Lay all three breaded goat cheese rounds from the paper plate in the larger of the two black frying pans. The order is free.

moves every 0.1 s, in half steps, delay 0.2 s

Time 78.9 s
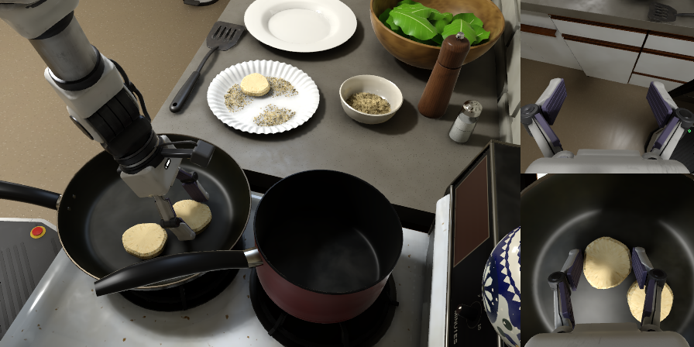C549 R470651356543590491479500402068e433528340 L393610543578562500493508401096e318505544

R497486503
R498466507
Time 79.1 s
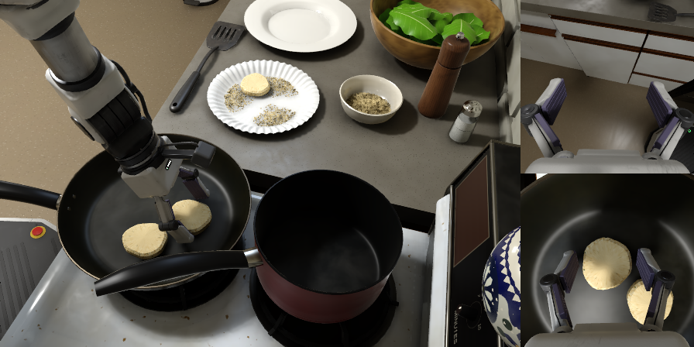C549 R471652356543590491479500402072e433528340 L393610543578562500493508401096e317504544

R505444524499502498500
R511432550499504498500
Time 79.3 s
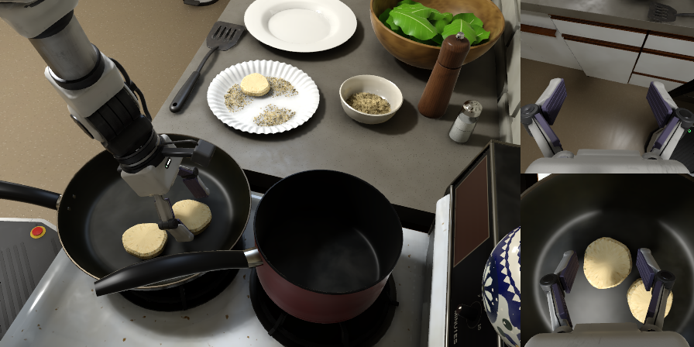C549 R471650356543590491479500402072e433527339 L394610543578562500493508401096e317504544

R518434579499504498509
R523450598499504496500
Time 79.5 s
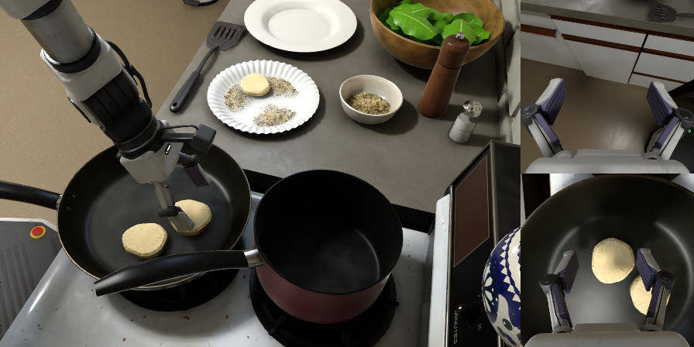C549 R471644359543590491479500402072e432523339 L393610542578562500493508401096e317504544

R527470610499506496500
R527484614499506496500
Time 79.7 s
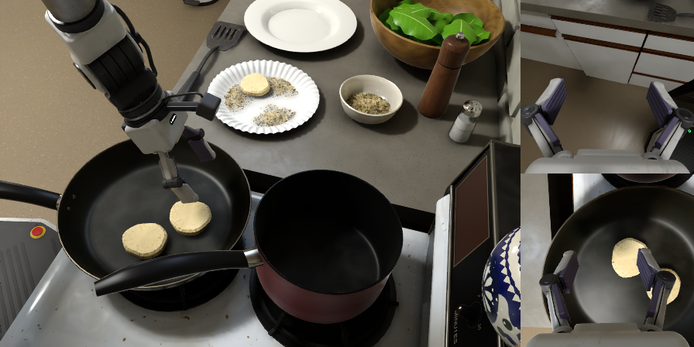C549 R473638367544589490477500403078e431517347 L393610542578562500493508401096e318504543

R529494613499504498500
R526502612501504497500
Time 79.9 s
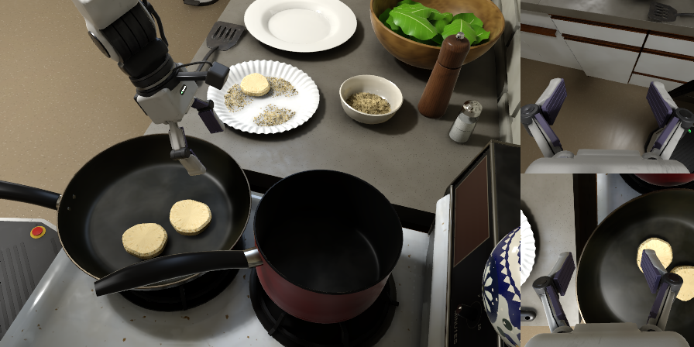C549 R477635379545589488475500403081e431514362 L393610543578562500493508401096e318504543

R527506610500506496500
R527512610500506496500
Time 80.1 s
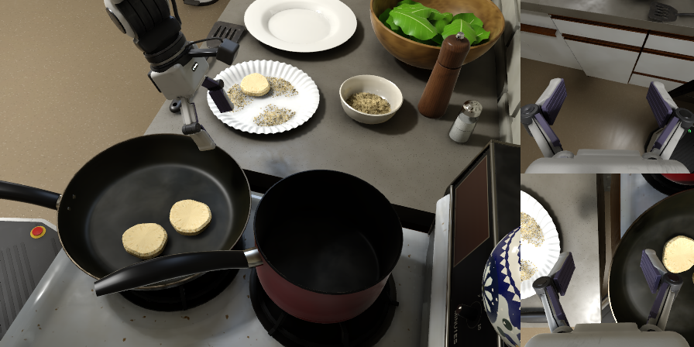C549 R480635391545588486473499404081e429514377 L394610543578562500493508401096e318504543

R528516611500504496500
R527520610500504496500
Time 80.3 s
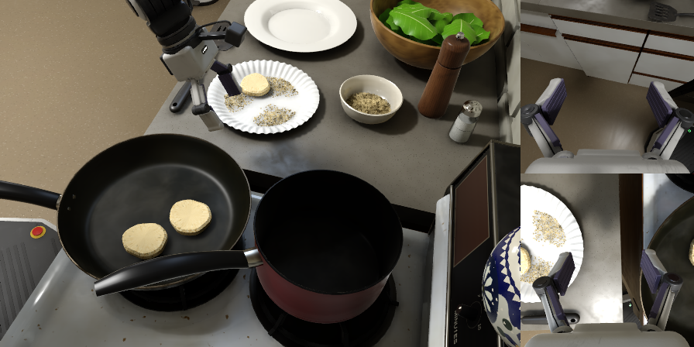C549 R482636402546587485470499404081e427517390 L393610543578562500493508401096e317504544

R529524607500504496500
R528528605501504497500
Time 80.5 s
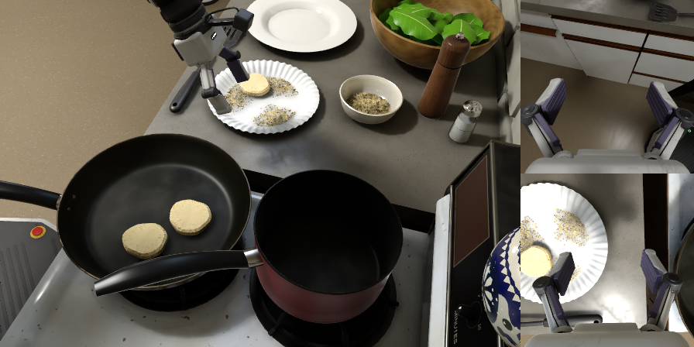C549 R485638414547587484469499405081e424522400 L393610543578562500493508401096e317504544

R527532603501504497500
R526534595
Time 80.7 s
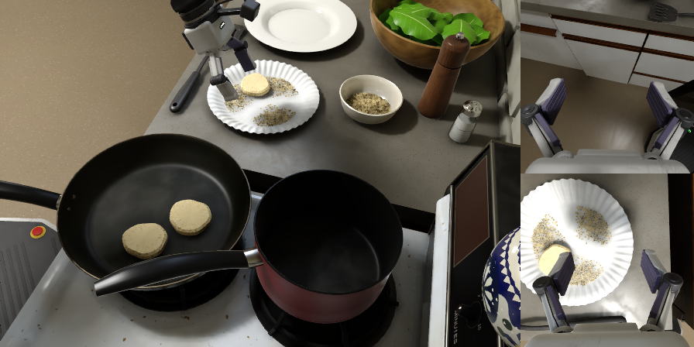C549 R488641425547586483467499406081e422528408 L393610543578562500493508401096e317504544

R521536576501502497500
R513534551
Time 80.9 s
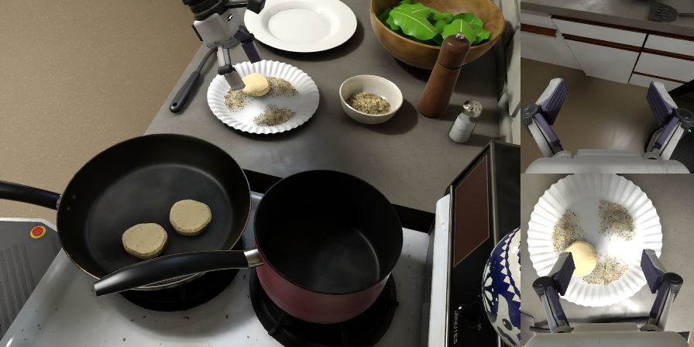C549 R491644436547586482465499406081e420536414 L393610543578562500493508401096e317504544

R507524523
R504512505
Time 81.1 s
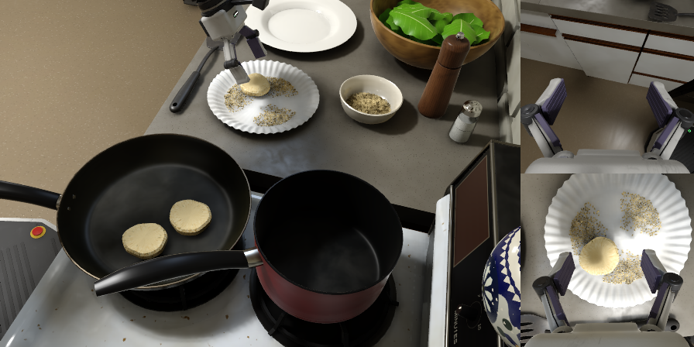C549 R492648444547586481464499407081e419546418 L393610543578562500493508401096e317504544

hold
hold
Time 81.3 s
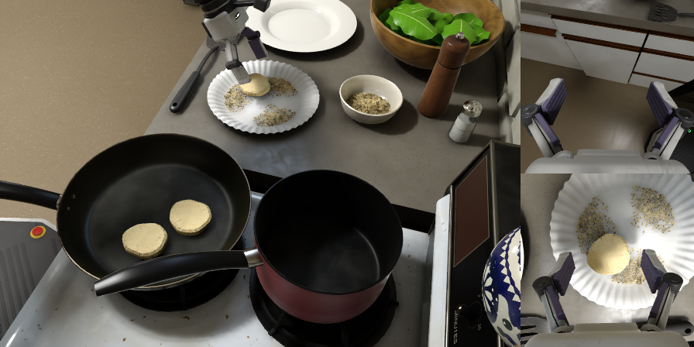C549 R493650447548586481465499406081e418552419 L393610543578562500493508401096e317504544

hold
R499498496
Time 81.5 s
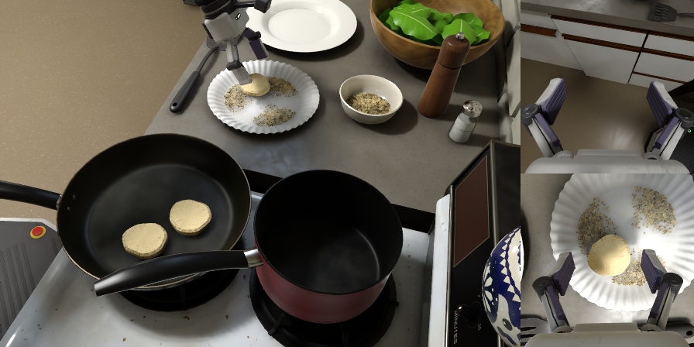C549 R493650447548586482465500406081e418553419 L393610543578562500493508401096e317504544

hold
R500498496
R500496496
hold
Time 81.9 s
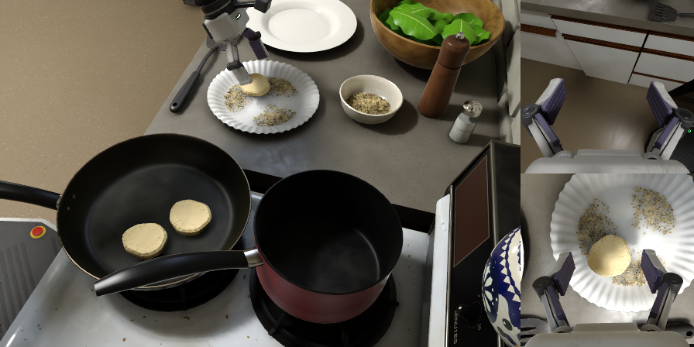C549 R493650447548586482465500406081e419553419 L393610543578562500493508401096e317504544

hold
hold
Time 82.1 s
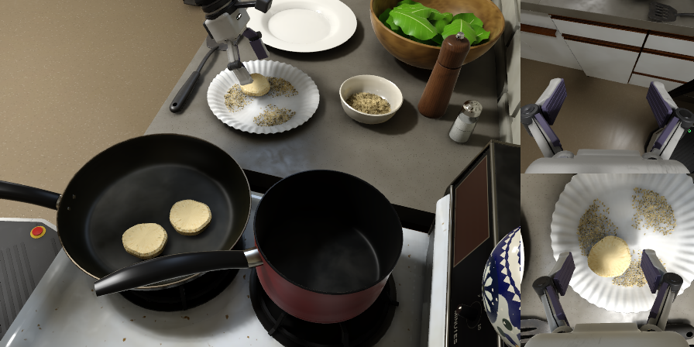C549 R494650446548586482465500406081e419553419 L393610543578562500493508401096e317504544

R503516492
R506532489
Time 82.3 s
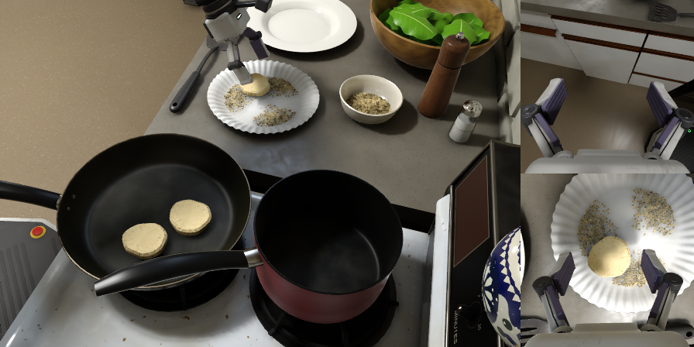C549 R494650446548586482465500406081e419553419 L393610543578562500493508401096e317504544

R506540487
R502530493
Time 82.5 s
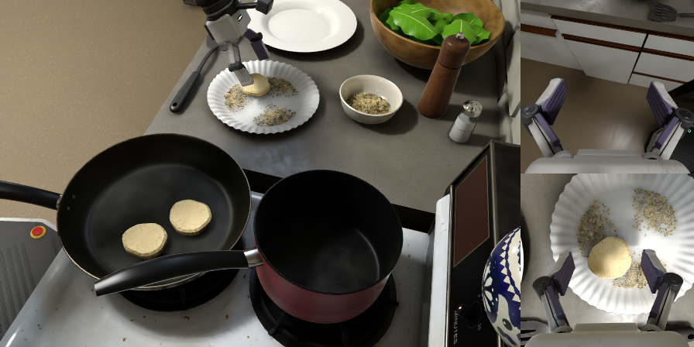C549 R494652446548586482465500406081e419554418 L393610543579562500493508401096e317504544

R498516494
hold
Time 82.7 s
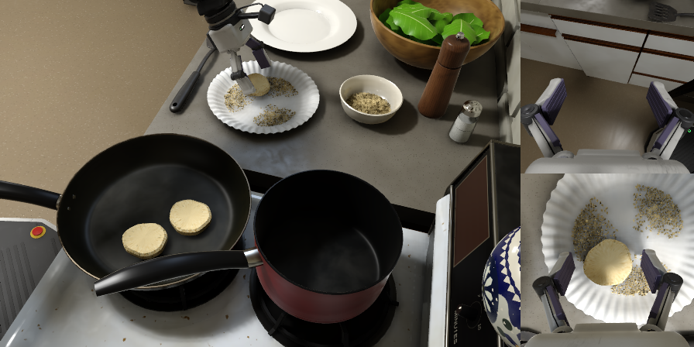C549 R495656445548586481465499406081e419559417 L393610543578562500493508401096e317504544

hold
R497498497502500499478
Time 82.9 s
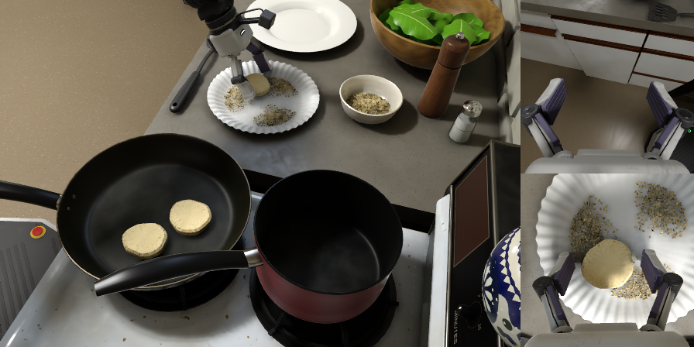C549 R495658445548586482465500406081e419562417 L393610543578562500493508401096e317504544

R499498496
hold
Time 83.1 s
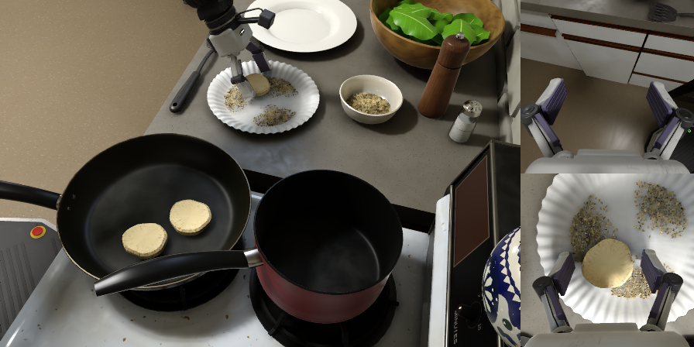C549 R495658445548586482465500406081e419562417 L393610543579562500493508401096e317504544

hold
hold
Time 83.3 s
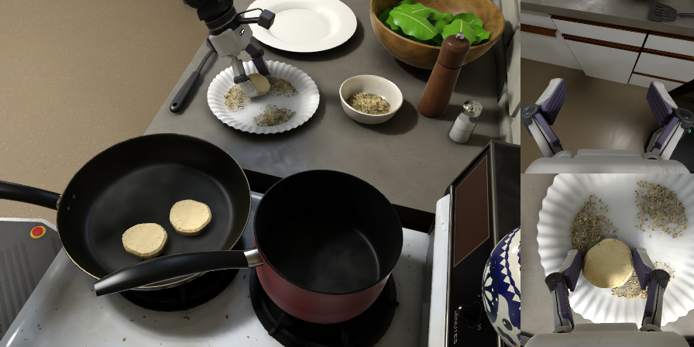C549 R495658445548586482465500406061e419562417 L393610543578562500493508401096e317504544

hold
R496500495500500500497
